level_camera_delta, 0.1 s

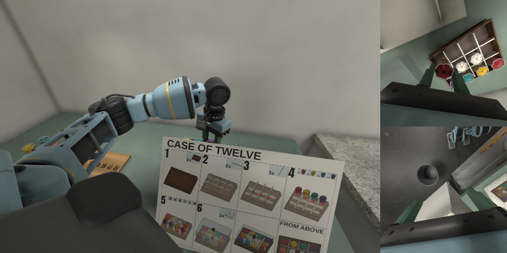R 384 335 -114, -1 100 0, -74 -1 67, 110. L 76 388 438, -1 100 -1, -69 0 72, 40. Base. Head 42 35. Camera 524, 0 57 82, 100 0 0

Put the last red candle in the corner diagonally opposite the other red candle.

R500500500 L515507502501500499492 B500500500
